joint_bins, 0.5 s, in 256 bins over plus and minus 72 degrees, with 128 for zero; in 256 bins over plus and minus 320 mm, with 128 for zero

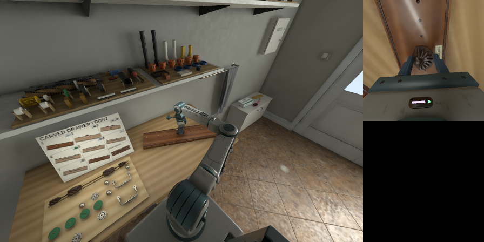R joints 83 91 89 92 -91 89 -51, 496 -353 55, -1 1 -100, 86 -50 -1, 53. Torso joints 586. Base. Camera -14 94 765, 55 -50 -67, -67 -74 0

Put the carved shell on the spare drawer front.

128 129 126 128 127 126 128 91 128 128 128 128
